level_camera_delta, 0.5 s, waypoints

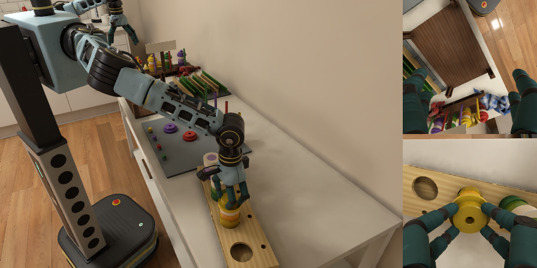R 53 573 540, 1 100 0, -42 0 91, 29, tips 19 -23 130, 19 23 130, -19 23 130, -19 -23 131. L -411 360 1416, 0 100 5, -100 0 8, 112, tips 19 66 131, 19 -66 131, -19 -66 131, -19 66 131. Base. Camera 707, -3 55 83, 100 5 0

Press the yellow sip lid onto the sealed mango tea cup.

R501488500500500500485t500515496i500478492m500478492r500523491 L502499499500500500500 B500500500
